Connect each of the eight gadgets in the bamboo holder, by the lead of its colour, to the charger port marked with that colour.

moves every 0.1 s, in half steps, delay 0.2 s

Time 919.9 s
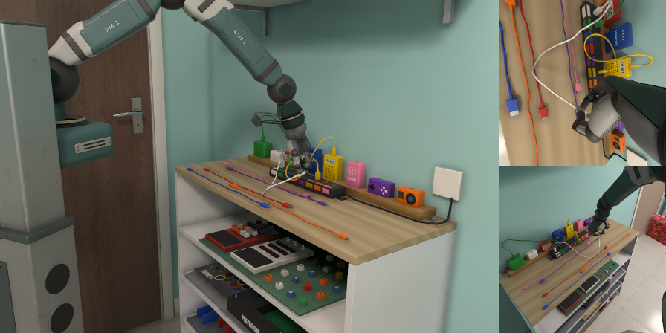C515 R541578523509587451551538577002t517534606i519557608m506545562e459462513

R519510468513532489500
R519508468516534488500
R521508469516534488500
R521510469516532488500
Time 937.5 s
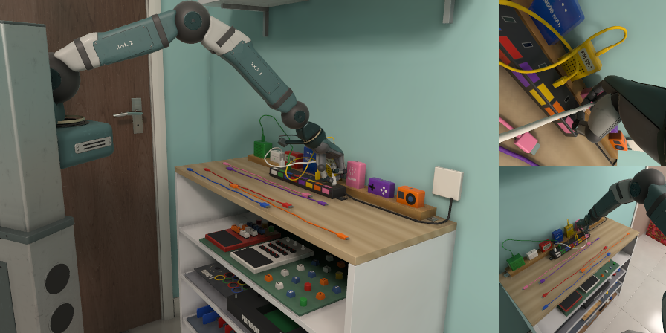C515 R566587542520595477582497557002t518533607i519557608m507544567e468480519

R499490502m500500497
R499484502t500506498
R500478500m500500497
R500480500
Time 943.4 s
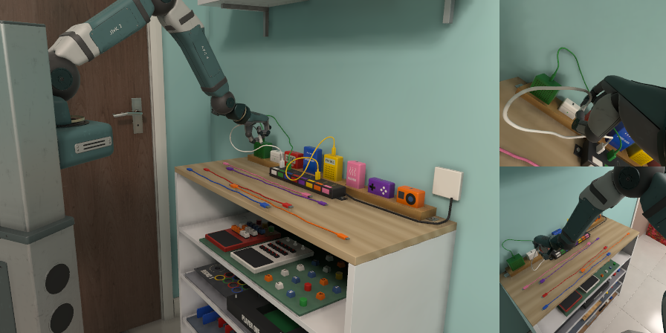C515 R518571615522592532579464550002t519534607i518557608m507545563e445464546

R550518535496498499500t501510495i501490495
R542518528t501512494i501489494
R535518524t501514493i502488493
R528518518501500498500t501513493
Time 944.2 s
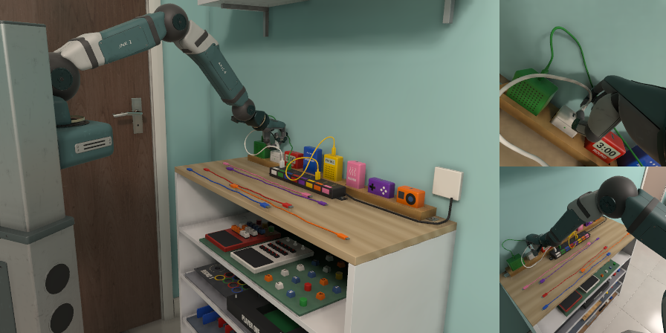C515 R533578625523593530578465551002t519534607i519557608m507545563e452479551

R502508501t500509496
Rt501510495
Rt501512494i502489494
Rt501514493i503488493
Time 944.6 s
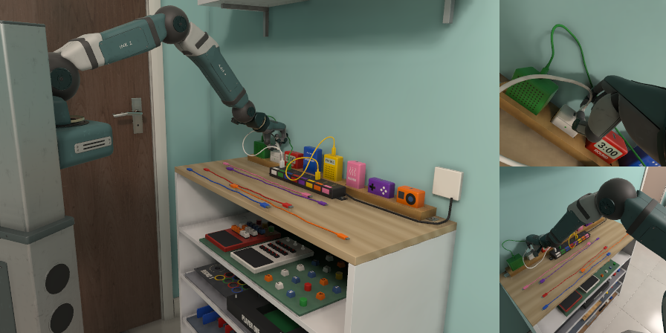C515 R533579625523593530578464551002t518534607i518557608m507545563e452480551

Rt501515492i503486492
Rt501517490i503485490
Rt502518489i504483489
hold
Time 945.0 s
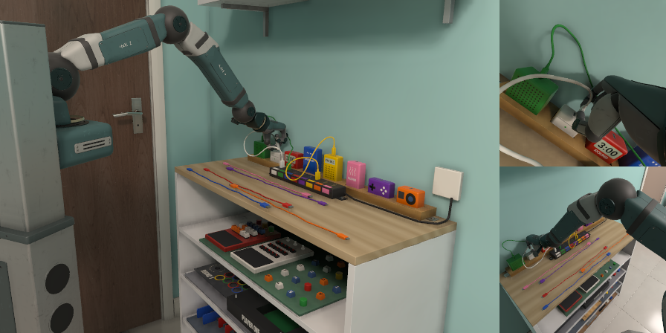C515 R533579625523593530578464551002t518534607i518557608m507545563e452480551

hold
hold
hold
hold
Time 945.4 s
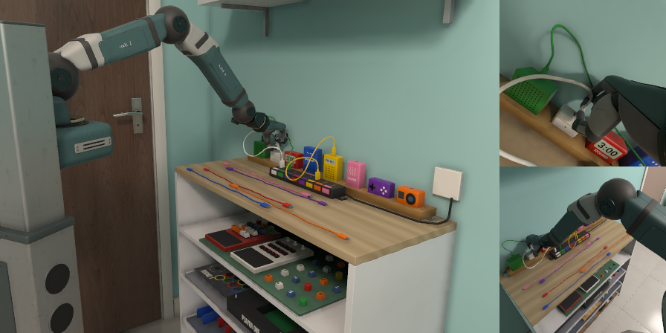C515 R533579625523593530578464551002t518534607i518557608m507545563e452480551

R500498500
R500494500
R502494501t501517490i503485490
R499496502t501515492i503487492
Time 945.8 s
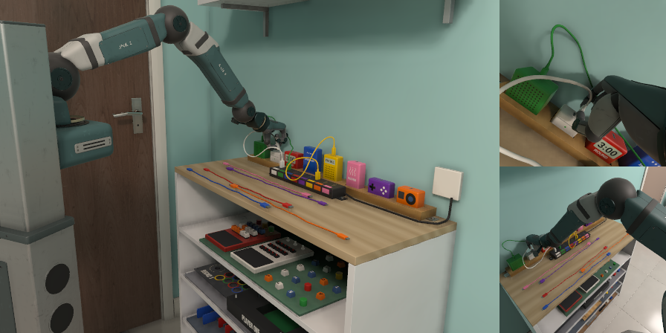C515 R533578625523593530578464551002t518534607i518557608m507545563e452479551

R496498505t501516491i503485491
R493500509502500501500t502518490i503484490
R496502507t502517490
R497504503t501513493i502488493m500500499
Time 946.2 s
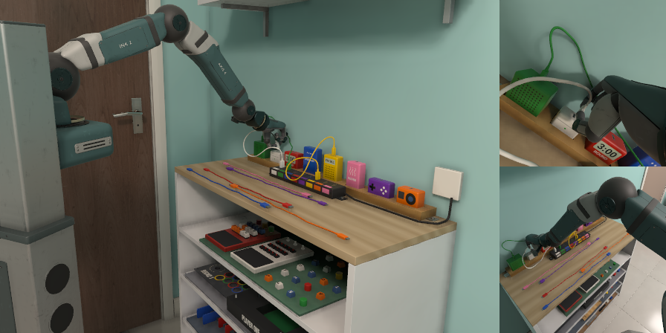C515 R532578626523592531578464551002t517534607i519557609m507545563e451479551

R499504502t501510495i501491495
R500506500
R500506500
R500504500m500500501
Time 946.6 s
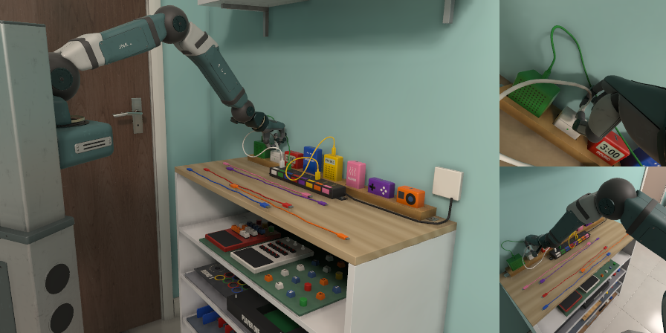C515 R532579627523592531578464551002t517534607i518557609m507545562e451480552

hold
hold
Ri502490494
Ri502491494
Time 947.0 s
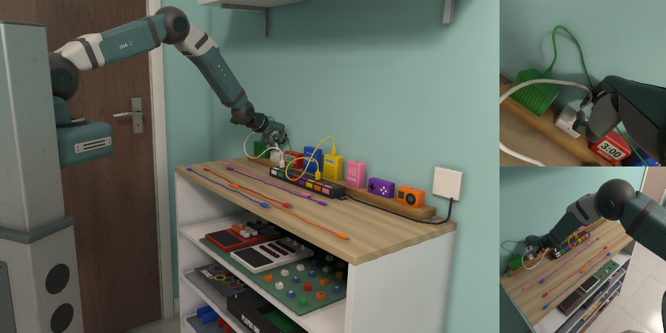C515 R532579627523592531578464551002t517534607i518557609m507545563e452480552

hold
Ri502491495
hold
hold
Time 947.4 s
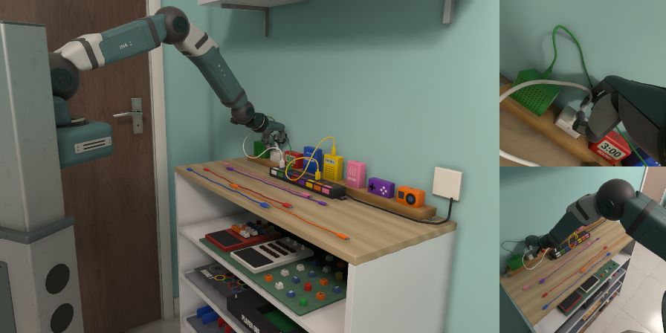C515 R532579627523592531578464551002t517534607i518557609m507545563e452480552

hold
R500502500496500505500
R500502500495502509500
R501502498495502511500
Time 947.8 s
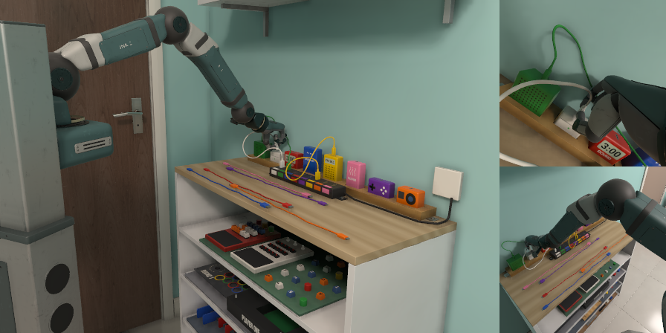C515 R532579627521593530579465551002t517534607i519557609m507545563e452480552

R501502498493502510500t502511495i502489494
R499502498493502510500t502513493i502488492
R499504498495502511500t502515492i502486491
R498502499495502509500t502516491i501485490
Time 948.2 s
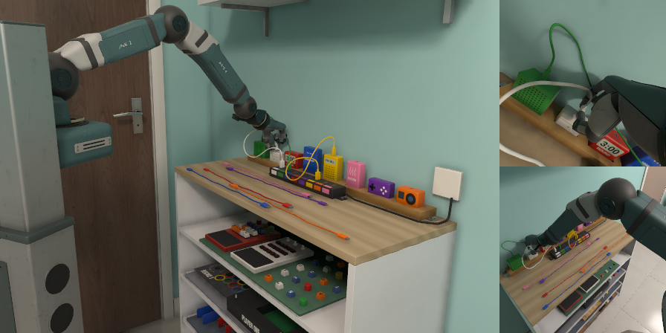C515 R531579626515595526582473551002t517534607i521557609m507545563e451479552

R499502498495502509500t502518490i502483489
R501502496495502509500t503519489
R501504498496502507500
Ri503483488
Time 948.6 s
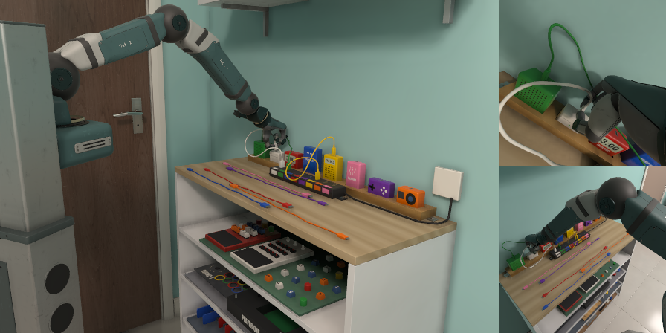C515 R531579626509597523584480551002t517534607i519557609m507545563e451479551

R498504499
R500504500499500502500
hold
R501504498
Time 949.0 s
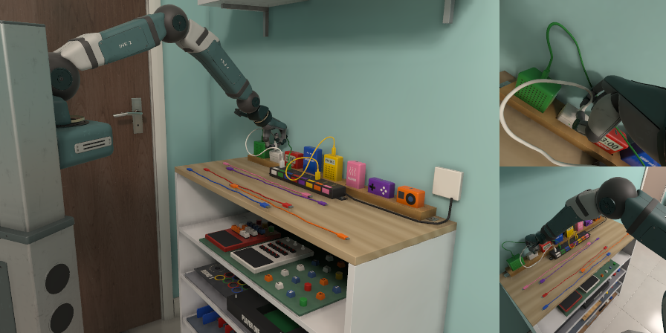C515 R531579626508597522585482550002t518534607i519557609m507545563e451479551

hold
hold
hold
hold
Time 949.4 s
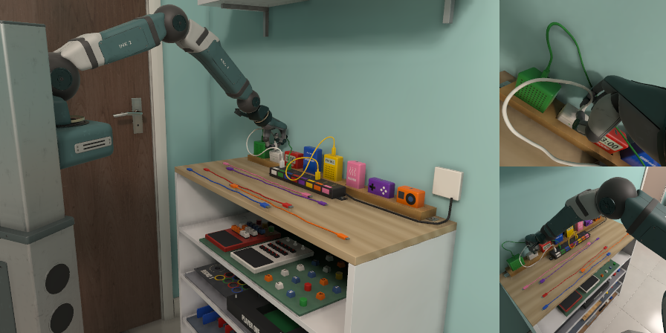C515 R531579625507597522585482550002t518534607i519557609m507545563e451479551

Rt503521487i504480486
Rt504527481i505476480
R500506500t504528480i506475479
R501508498
R501512498
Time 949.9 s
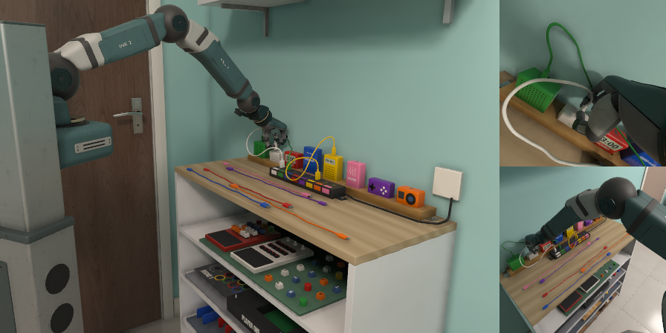C515 R531579625507597522585482550002t518534607i519557609m507545563e451479551

R501514498
R499516498
R499518498
R499520498
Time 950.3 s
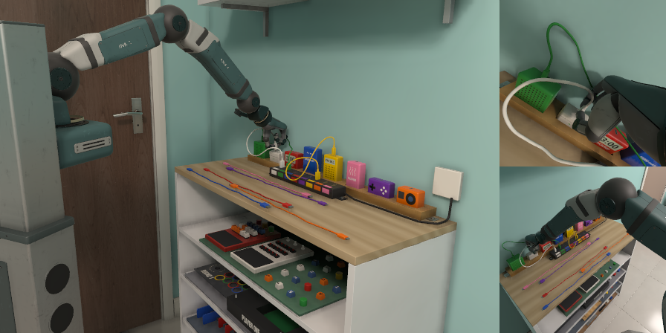C515 R531579625508597522585482550002t518535607i519557609m507545563e452479551

R499522498
R499526498
hold
R498522499
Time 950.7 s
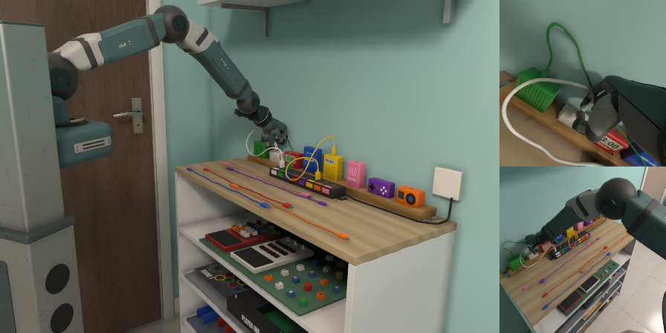C515 R531580625508597522585482550002t518535607i518557609m507545563e452480552

hold
hold
hold
hold
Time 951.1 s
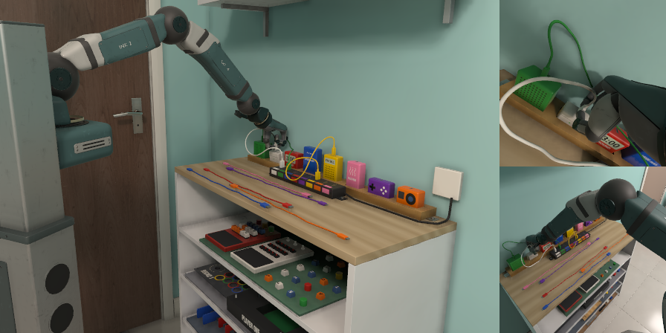C515 R531580625508597523585481550002t518535607i518558609m507545563e452480552

hold
hold
hold
hold
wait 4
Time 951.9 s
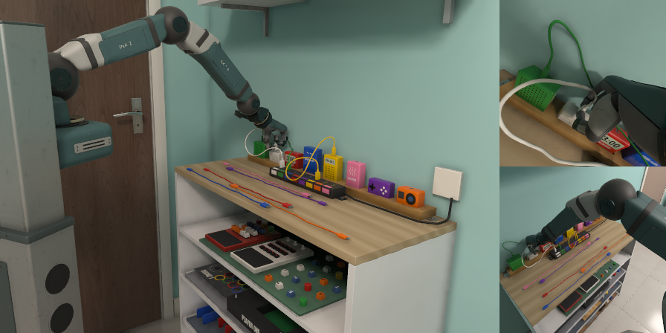C515 R531580625508597523585481550002t518535607i518558609m507545563e452480552

hold
hold
R496518499
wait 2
R496520499
hold
R496522501
R496524501
R496526501
R496528501
R496528501
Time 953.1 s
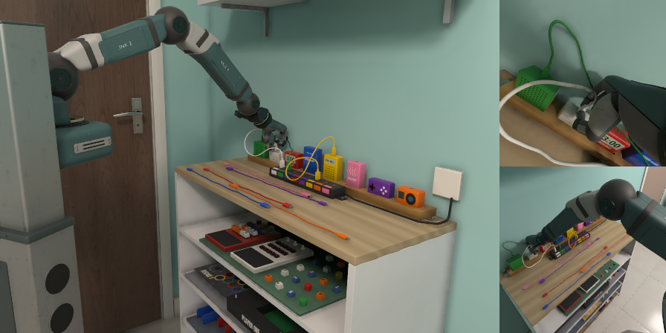C515 R531580625508597523584481550001t518535606i518558609m507545563e452480552

R496530501
R495530503
R495530503
hold
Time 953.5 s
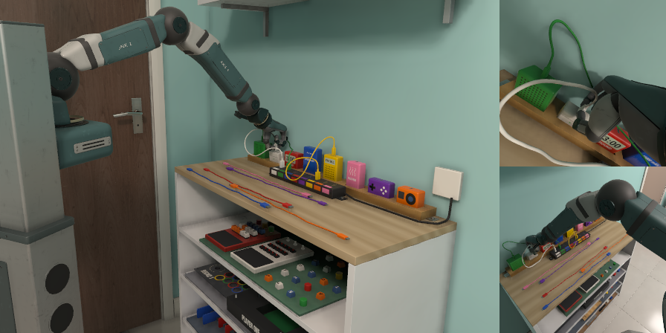C515 R531581625508597523584481550001t517536606i518559609m507545563e452481552

hold
hold
hold
hold
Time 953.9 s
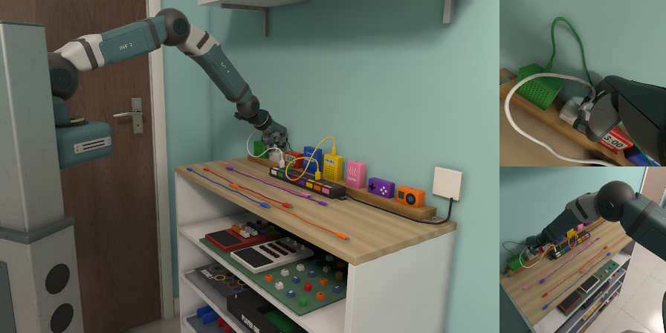C515 R531582626508597523584481550001t517536606i518559609m507545563e452481552

hold
R498518501
R498512501
R499506502
R499500502
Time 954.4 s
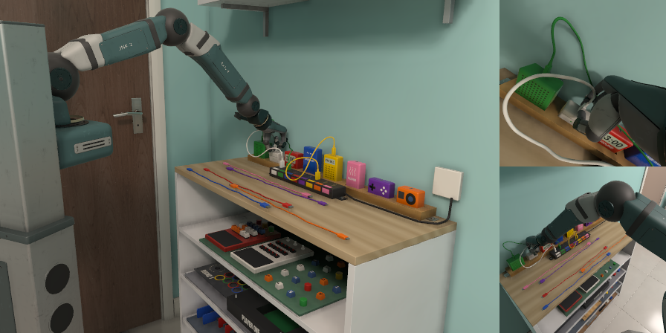C515 R531582626508597523584481550001t517536606i518558609m507545563e452481552

hold
R501500502
hold
hold
R498500499t504524483i506475480m500500501
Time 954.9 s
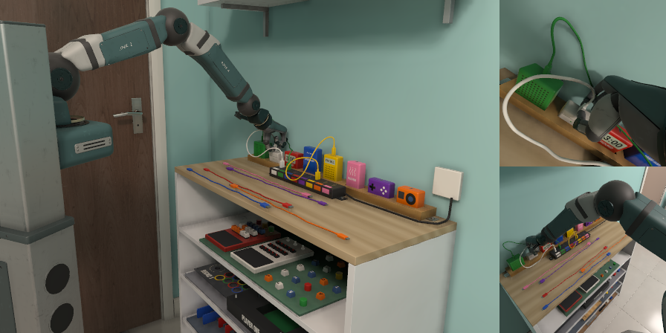C515 R531581626507597522585482550001t517536606i518558609m507545563e452481552

R496500499t502515491i503485489m500499505
Rt501502498i501498496m500499509
Rt500496500i499503498m500501508
Ri499503498m500500506
R500500500t500495501i499502499m500499504
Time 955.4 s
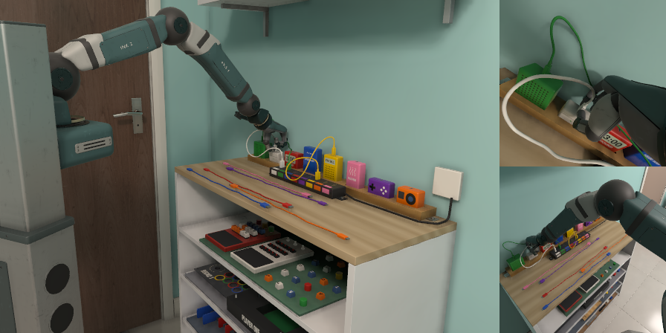C515 R530582625507597522585482550001t518536606i519560609m507544570e452480552

Rt500498501i499501499m500500501
Ri499501499m500500501
R502498501t500501500
R502490501
R502480501
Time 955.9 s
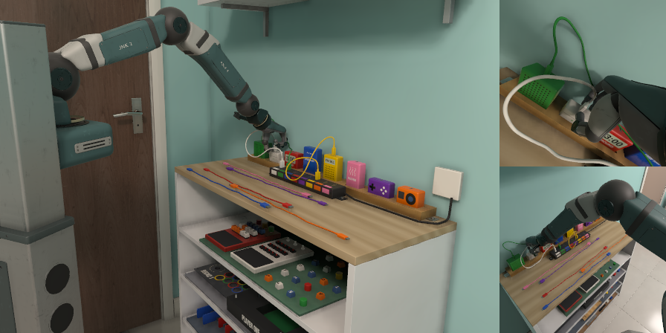C515 R530582625507597522584482551006t518532607i518562608m507544573e452480552

R502474501
R504474499
R507478490498500499500
R510480480498502499500
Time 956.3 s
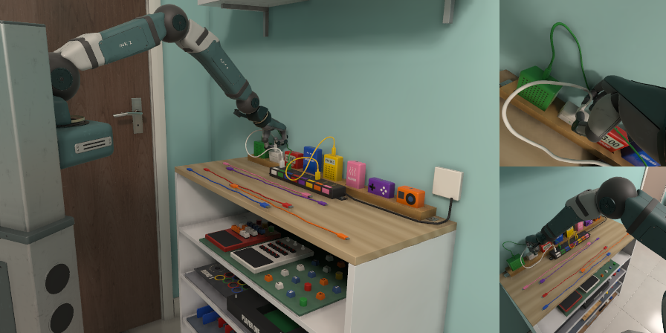C515 R530578625507597522585482550005t518533607i518562607m507544574e451478551

R508480471498502499500
R501482465498502499500
R487476463i500499500
R477476464498500499500
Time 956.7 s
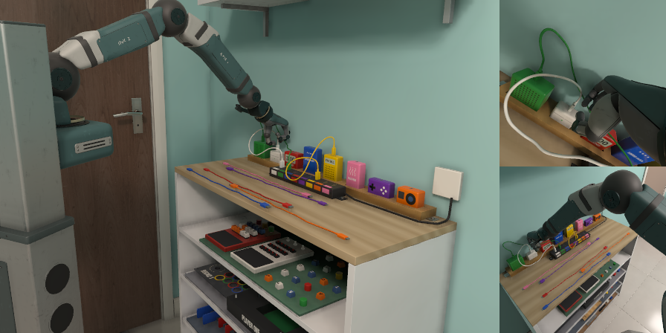C515 R531574620508597521585482550006t518533607i518562607m507544574e450473548

R483482479
R494494492
hold
hold
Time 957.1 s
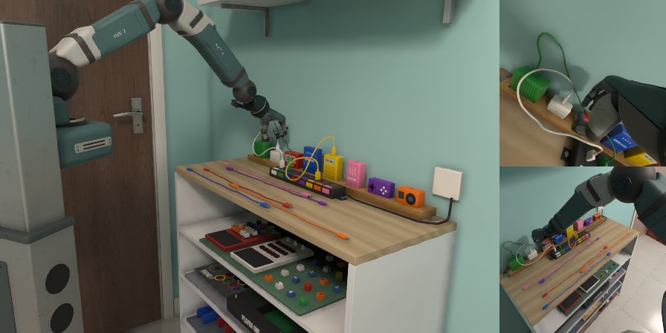C515 R528570614509598520585482549005t518533607i518562607m507544574e448467545

hold
hold
R468482487t500498500i500502501
R433464473500496500500
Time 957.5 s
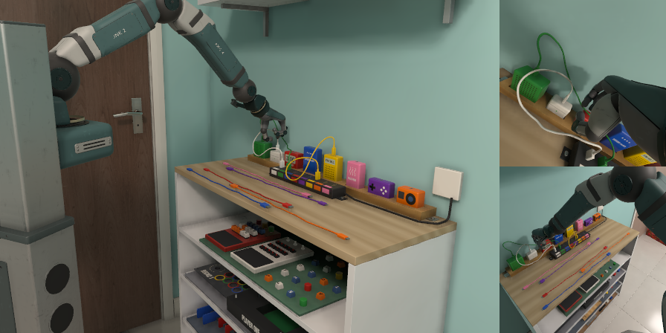C515 R528570614509598520585482550005t518533607i518562607m507544574e448467545

R409458462t500498500i500502500
R403470460498494499500
R405480467492486500500
R408484472484480500500
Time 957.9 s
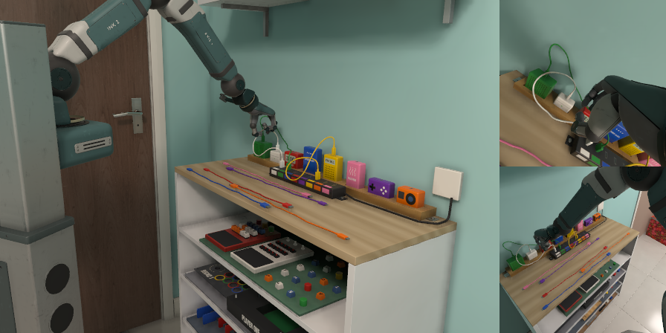C515 R514563608509598520584482551008t518531606i518563608m507544574e438453540

R421488478477476500500
R435492486473472499500
R450496494473470499500
R455496496475472499500
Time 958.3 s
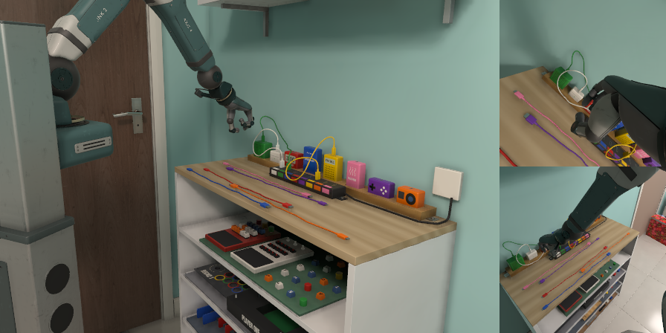C515 R496560602508599509575488565008t518531606i518564608m507544574e429445536

R459496497475472499500
R463496498475470499500
R466498501475470499500
R469498500477470500500
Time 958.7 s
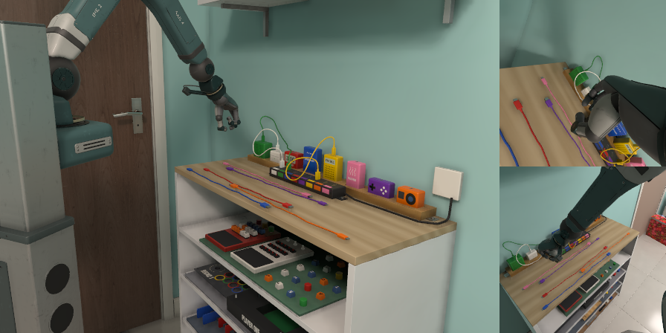C515 R487560600509599492559501581008t518531606i518564608m507544574e425442535

R471500500477470500500
R473500501479470500500
R475500501479468500500
R474500503479468500500
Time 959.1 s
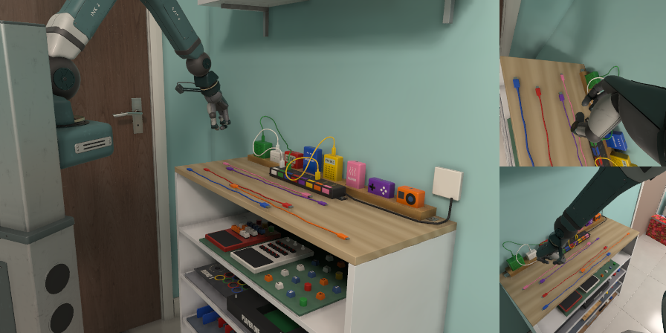C515 R481559599513597478539515591008t518531606i518564608m507544574e423442536

R474500503481468501500
R475500501481468501500
R477500502481468501500
R476502504481468501500
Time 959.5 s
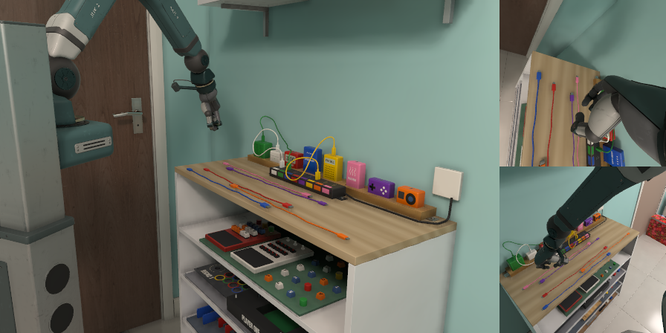C515 R476559599520593468516529594008t518531606i518564608m507544574e422442538

R478502504483468501500
R478502504482468503500
R478502504482466503500
R479502507482466503500
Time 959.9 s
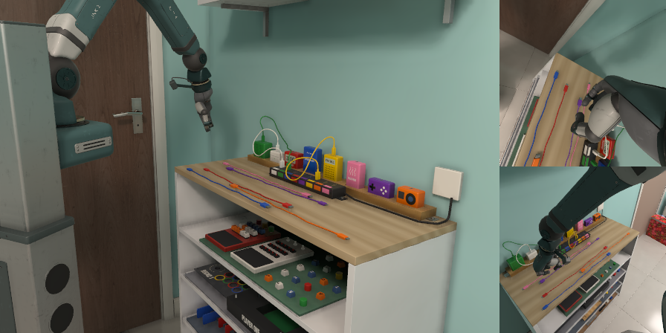C515 R471559599528588462493542591008t518531606i518564608m507544574e421443541

R479502507484466504500
R480502505484468504500
R480502505484466506500
R481502507484466506500
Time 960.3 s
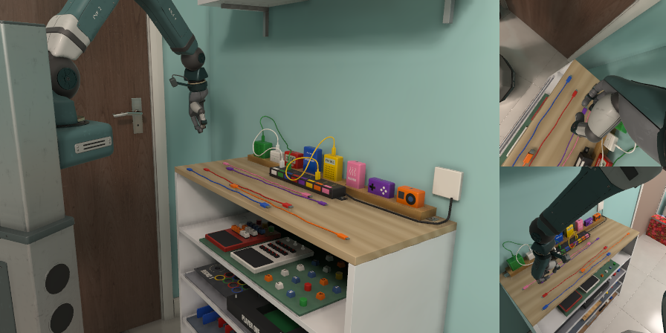C515 R467559600536584459470552580008t518531606i518564608m507544574e421445544

R483504508486466506500
R483504508486466506500
R483504508485466508500
R485504508485468508500
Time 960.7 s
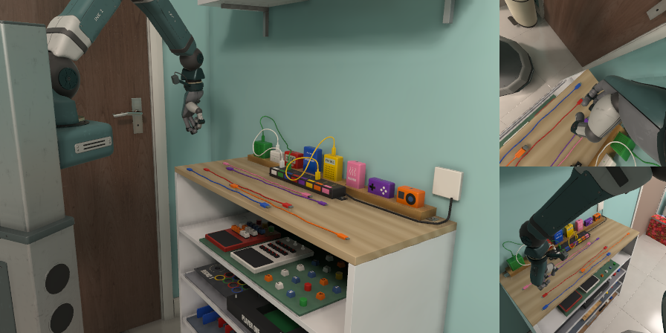C515 R463560602543581460449559563008t518531606i518564608m507544574e421448548

R485504508487468509500
R485504508487466509500
R485504510487466511500
R487504511487466511500
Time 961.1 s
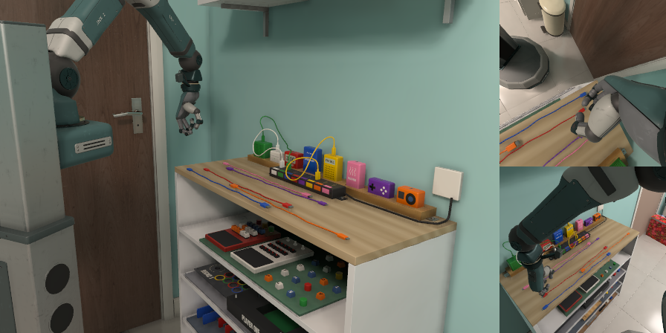C515 R460561604548580463432560542008t518531606i518564608m507544574e421451552

R489504511489466511500
R489504511489468511500
R489506511488468513500
R488506513488468513500
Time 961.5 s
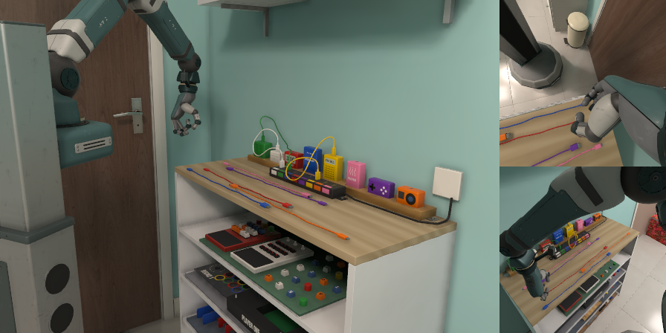C515 R457562606550580468420557517008t518531606i518564608m507544574e421455557

R488506513487468515500
R490504514487468515500
R490506514489468516500
R490506514489468518500
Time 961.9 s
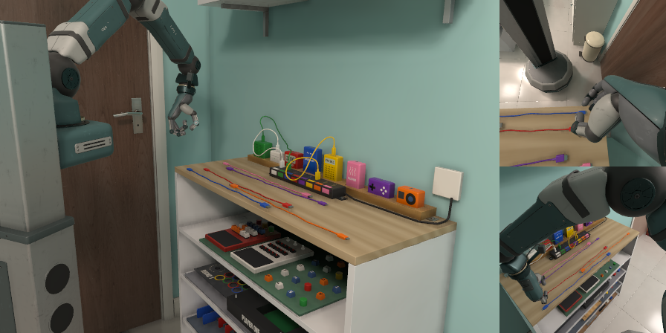C515 R455563609549583472413549491008t518531606i518564608m507544574e421461562

R490506514489468518500
R490508514489470518500
R490510514491470518500
R490512514490470520500
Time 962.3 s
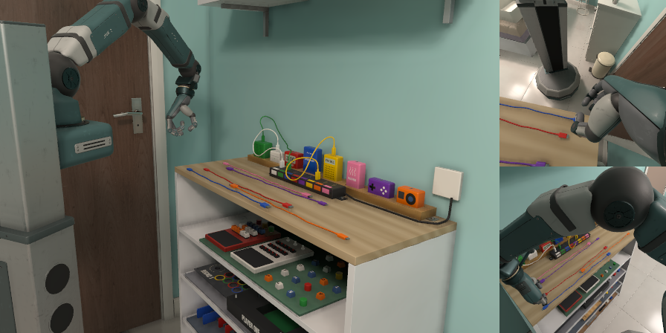C515 R452564612544587477413535467008t518531606i518564608m507544574e422468567

R489514516490470522500
R489516516490472522500
R490520514490472522500
R490528514492474523500
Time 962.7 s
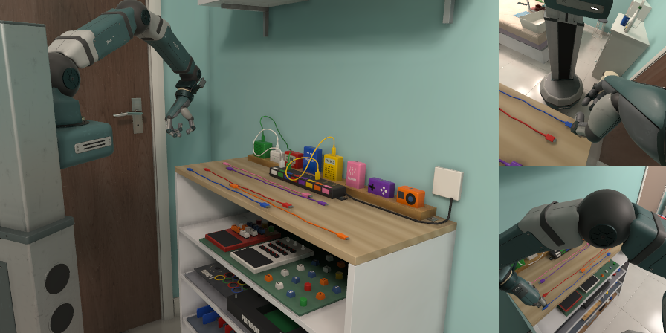C515 R450567616535591479418519445008t518531606i518564608m507544574e422477572

R492544512492478521500
R493560510493482517500
R496574507497490510500
R498574501
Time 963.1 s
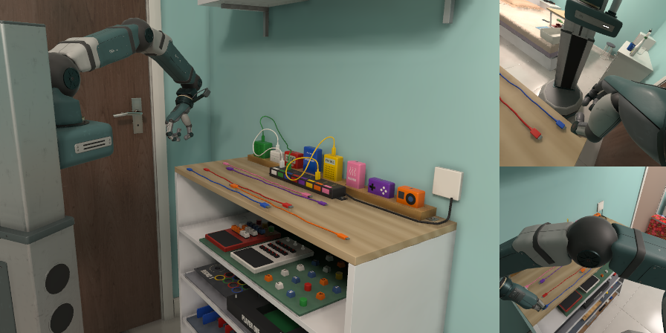C515 R448575618524595478428502431008t518531606i518564608m507544574e423491577

R498548499
hold
hold
hold
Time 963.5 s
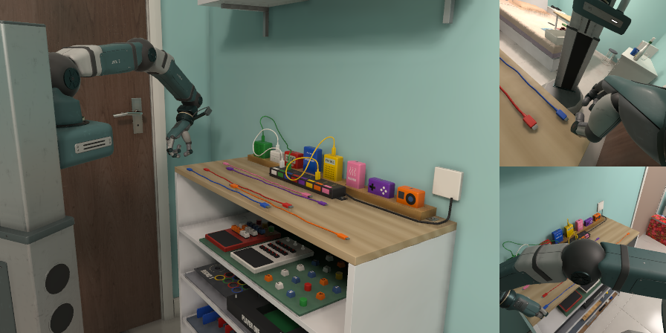C515 R447587619522595478430500429008t518531606i518564608m507544574e423499579

hold
hold
hold
R515516490500504500500t500499500i500501500
R528530481500506500500
